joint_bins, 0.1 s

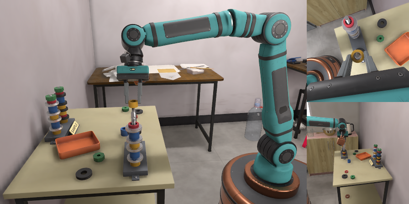R joints -12 10 88 24 78 97, 744 231 205, 0 41 -91, 100 0 0, 33. Camera 669 1002 489, 1 -94 -35, -100 0 -1

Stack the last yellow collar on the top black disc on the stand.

128 128 131 128 125 126 53
